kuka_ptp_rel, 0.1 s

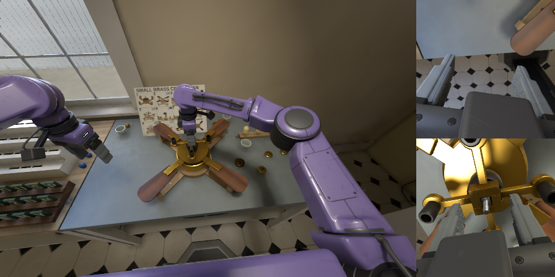R joints 103 3 77 63 -41 -103 -1, 559 32 209, 0 -1 -100, 100 2 0, 63. L joints 169 65 27 117 -26 -110 56, 411 331 310, 0 0 -100, -25 -97 0, 79. Torso joints 761. Base. Camera 129 -6 675, 66 -6 -75, -9 -100 0

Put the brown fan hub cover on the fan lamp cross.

R: PTP_REL {A1 0.40, A2 4.24, A3 0.64, A4 4.11, A5 -0.38, A6 -0.68, A7 0.36}
R: GRIP(70.9)
L: PTP_REL {A1 -0.24, A2 -0.05, A3 0.06, A4 0.00, A5 -0.18, A6 0.21, A7 -0.07}
SET_torso({t1 0.9})
